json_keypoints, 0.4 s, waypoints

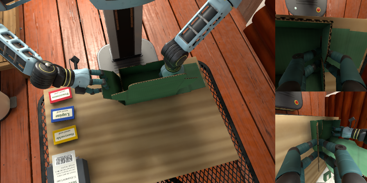R 412 -164 850, 2 79 -61, 1 61 79, 0, tips 19 -14 128, 19 -1 128, -19 0 127, -19 -14 129. L 421 102 764, -3 11 -99, -2 99 11, 0, tips 17 9 128, 19 -5 127, -19 -6 126, -19 8 128. Base. Camera 773 -133 1560, -39 10 -92, 24 97 0
{"right": {"points": [409.8, -258.5, 924.0, 412.0, -169.9, 842.6, 412.2, -157.6, 858.4], "thumb": [18.6, -14.5, 128.0], "index": [18.6, -0.6, 128.5], "middle": [-18.6, -0.3, 127.2], "ring": [-18.6, -14.4, 128.5]}, "left": {"points": [424.1, 88.4, 883.6, 420.5, 111.5, 765.5, 420.8, 91.6, 763.3], "thumb": [17.1, 9.5, 127.6], "index": [18.6, -4.7, 127.5], "middle": [-18.6, -6.1, 126.5], "ring": [-18.6, 7.5, 127.9]}, "base": [0.0, 0.0, 0.000]}

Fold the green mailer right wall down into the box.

{"right": {"points": [410.3, -259.6, 925.8, 412.5, -174.0, 838.0, 413.0, -145.9, 879.9], "thumb": [18.6, -27.0, 130.1], "index": [18.6, 22.9, 129.9], "middle": [-18.6, 22.0, 129.8], "ring": [-18.6, -26.5, 130.6]}, "left": {"points": [424.8, 89.7, 874.4, 418.9, 112.9, 756.4, 419.2, 93.1, 754.2], "thumb": [17.5, 2.3, 124.4], "index": [18.6, 3.3, 123.8], "middle": [-18.6, 4.6, 122.2], "ring": [-18.6, -6.2, 121.9]}, "base": [-0.1, -0.2, 0.000]}
